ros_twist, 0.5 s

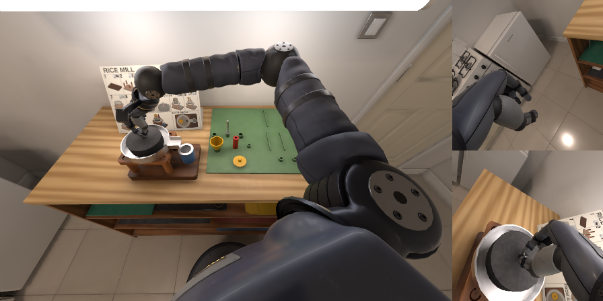R 583 -4 180, 4 2 -100, 75 65 5, 0, tips 15 37 124, 16 57 125, 7 45 63, -10 43 56, -22 42 50. L 301 501 199, 0 -1 -100, -88 -48 0, 10, tips 15 -29 124, 15 -64 126, 7 -44 74, -10 -40 66, -21 -40 60. Base. Head -34 52. Camera 113 -42 553, 52 -35 -78, -56 -83 0

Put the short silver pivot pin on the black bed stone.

right_twist: {linear: {x: 0.001, y: 0.001, z: -0.005}, angular: {x: 0.00, y: 0.00, z: 0.00}}
right_gripper: {position: 0.000}
right_thumb: {thumb_x: 0.001, thumb_y: -0.003, thumb_z: 0.001}
right_index: {index_x: 0.001, index_y: 0.003, index_z: 0.001}
right_middle: {middle_x: 0.000, middle_y: 0.000, middle_z: 0.000}
right_ring: {ring_x: 0.000, ring_y: 0.000, ring_z: 0.000}
right_little: {little_x: 0.000, little_y: 0.000, little_z: 0.000}
left_twist: {linear: {x: 0.000, y: 0.000, z: 0.000}, angular: {x: 0.00, y: 0.00, z: 0.00}}
left_gripper: {position: 0.010}
left_thumb: {thumb_x: 0.000, thumb_y: 0.000, thumb_z: 0.000}
left_index: {index_x: 0.000, index_y: 0.000, index_z: 0.000}
left_middle: {middle_x: 0.000, middle_y: 0.000, middle_z: 0.000}
left_ring: {ring_x: 0.000, ring_y: 0.000, ring_z: 0.000}
left_little: {little_x: 0.000, little_y: 0.000, little_z: 0.000}
cmd_vel: {linear: {x: 0.000, y: 0.000}, angular: {z: 0.000}}
head: {pan: 0.00, tilt: 0.00}
